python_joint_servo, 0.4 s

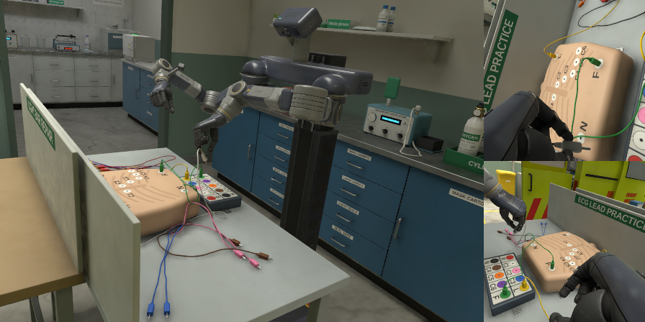R joints 79 70 -56 84 118 -96 -23, 415 -323 257, -19 50 -85, 75 63 21, 11, tips 15 28 124, 15 65 125, 7 44 74, -10 40 66, -21 39 59. L joints 28 102 -90 114 60 -78 50, 464 56 195, 19 31 -93, -83 56 2, 1, tips 8 -34 123, 18 -55 126, 6 -45 63, -10 -43 56, -22 -42 51. Torso joints 543. Base. Camera 1072 1078 590, -57 -76 -33, -82 57 10
right.servo_j([1.375, 1.219, -0.978, 1.464, 2.055, -1.676, -0.400])
right.gripper.move(0.011)
right.move_thumb(0.015, 0.028, 0.124)
right.move_index(0.015, 0.065, 0.125)
right.move_middle(0.007, 0.044, 0.074)
right.move_ring(-0.010, 0.040, 0.066)
right.move_little(-0.021, 0.039, 0.059)
left.servo_j([0.492, 1.783, -1.579, 1.986, 1.041, -1.358, 0.876])
left.gripper.move(0.001)
left.move_thumb(0.008, -0.034, 0.123)
left.move_index(0.018, -0.055, 0.126)
left.move_middle(0.006, -0.045, 0.063)
left.move_ring(-0.010, -0.043, 0.056)
left.move_little(-0.022, -0.042, 0.051)
torso.move(0.543)
base.move(0.000, 0.000, 0.000)

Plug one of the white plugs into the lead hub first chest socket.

right.servo_j([1.373, 1.221, -0.977, 1.464, 2.055, -1.675, -0.399])
right.gripper.move(0.012)
left.servo_j([0.566, 1.727, -1.803, 2.193, 0.610, -1.096, 0.629])
left.gripper.move(0.000)
left.move_thumb(0.012, -0.050, 0.119)
left.move_index(0.019, -0.039, 0.119)
left.move_middle(0.006, -0.044, 0.063)
